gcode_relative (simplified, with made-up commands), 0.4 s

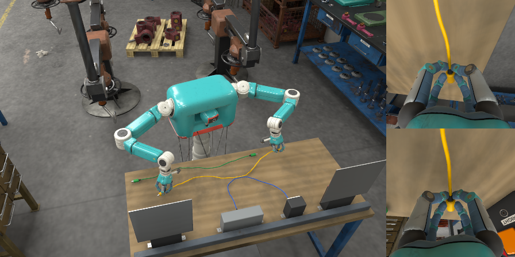R 468 -422 975, 18 -19 -97, 84 -49 25, 17, tips 0 -12 123, 12 0 123, 0 18 122, -18 0 123. L 444 326 975, 15 17 -97, -81 -55 -23, 15, tips 0 9 123, 13 0 123, 0 -19 123, -18 0 122. Base. Camera 1450 -613 2374, -68 26 -69, 37 93 -2

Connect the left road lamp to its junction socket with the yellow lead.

T1 G91 G1 X-27.6 Y44.2 Z30.0 A1.7 B-10.9 C7.1 S2.2
T1 M100 (middle) 0.0 -0.9 0.0
T2 G91 G1 X8.4 Y12.3 Z25.5 A-3.1 B-10.7 C-7.7 S0.1
